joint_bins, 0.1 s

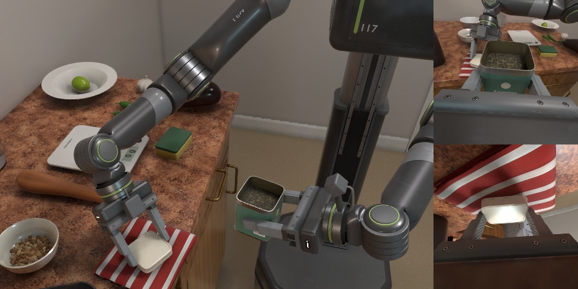R joints 29 40 53 71 -81 -79, 599 -441 38, 28 50 -82, -87 50 0, 71. L joints 55 -18 32 71 -77 88, 558 -236 159, -25 -93 -26, -97 25 0, 68. Torso joints 860. Camera 1060 -203 705, -76 -17 -63, -23 97 1

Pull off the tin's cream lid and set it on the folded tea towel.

128 128 128 128 128 128 214 128 128 128 128 128 128 130 128
